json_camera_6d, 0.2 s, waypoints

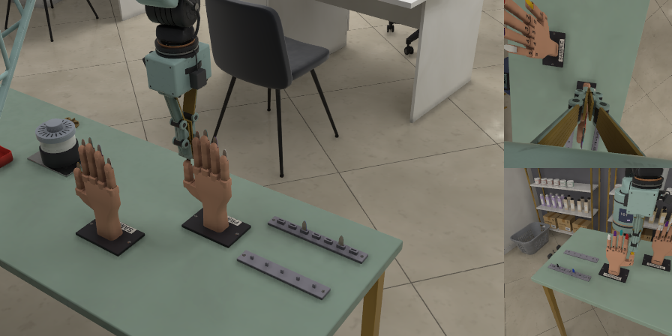R -147 -46 1561, 3 83 56, 58 -47 66, 1. Camera 1869, -3 -83 -56
{"arm": {"position": [-0.147, -0.046, 1.561], "rotation": [-0.812, -0.306, 0.497, 0.583, -0.469, 0.663], "gripper": 0.001}}

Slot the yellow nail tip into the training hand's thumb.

{"arm": {"position": [-0.147, -0.041, 1.564], "rotation": [-0.811, -0.307, 0.498, 0.584, -0.470, 0.662], "gripper": 0.000}}
